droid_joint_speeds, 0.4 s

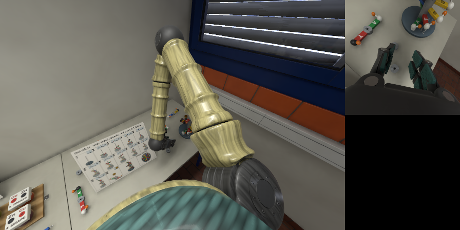R joints 119 21 10 137 -124 -66 6, 488 -370 120, 22 -61 -76, -94 -34 0, 46. Torso joints 786. Base. Head -42 43. Camera 112 -56 840, 54 -49 -68, -67 -74 0

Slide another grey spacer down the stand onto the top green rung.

[-0.26, -0.11, 0.06, -0.08, -0.19, -0.06, 0.12, 0.59, 0.001, 0.000, 0.000, 0.000, 0.00, 0.00]
